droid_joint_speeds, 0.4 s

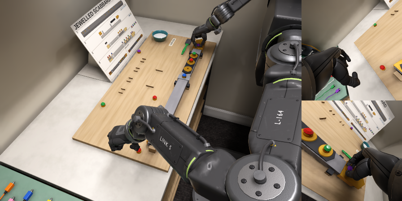R joints 78 92 -117 129 21 -42 70, 374 -357 66, -1 -5 -100, 100 1 -1, 11, tips 13 25 104, 21 48 106, 4 50 105, -9 36 47, -18 35 43. L joints 78 89 -101 126 45 -46 55, 431 358 129, 0 0 -100, -100 -1 0, 22, tips 14 -15 90, 13 -64 91, 5 -36 62, -8 -34 55, -17 -33 50. Torso joints 734. Base. Camera 190 703 744, 28 -64 -71, -93 -37 -3

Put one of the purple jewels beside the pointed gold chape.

[-0.01, -0.01, -0.01, -0.01, -0.02, 0.00, 0.02, 0.80, 0.001, -0.025, 0.005, 0.003, 0.016, 0.003, 0.000, 0.016, 0.004, 0.000, 0.000, 0.000, 0.000, 0.000, 0.000, 0.00, 0.00, 0.00, 0.00, 0.00, 0.00, 0.00, 0.72, 0.000, 0.000, 0.000, 0.000, 0.000, 0.000, 0.000, 0.000, 0.000, 0.000, 0.000, 0.000, 0.000, 0.000, 0.000, 0.000, 0.000, 0.000, 0.000]
